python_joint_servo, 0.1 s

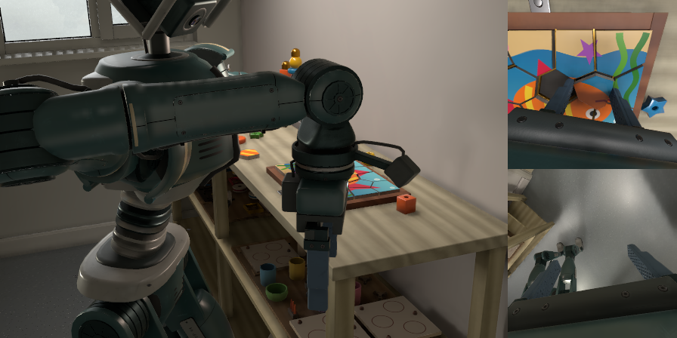R joints -9 109 20 113 -69 92 -151, 357 -394 260, 0 0 -100, 0 -100 0, 110. L joints 110 115 -118 101 -100 83 6, 231 597 48, -1 1 -100, -29 96 1, 60. Torso joints 434. Base. Camera 411 -993 597, -20 92 -33, 98 20 -3
right.servo_j([-0.156, 1.900, 0.354, 1.976, -1.197, 1.610, -2.644])
right.gripper.move(0.110)
left.servo_j([1.916, 2.005, -2.051, 1.760, -1.754, 1.445, 0.096])
left.gripper.move(0.060)
torso.move(0.434)
base.move(0.000, 0.000, 0.000)

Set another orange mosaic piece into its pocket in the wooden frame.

right.servo_j([-0.155, 1.899, 0.354, 1.976, -1.198, 1.610, -2.644])
left.servo_j([1.913, 2.006, -2.069, 1.754, -1.751, 1.417, 0.092])
left.gripper.move(0.057)
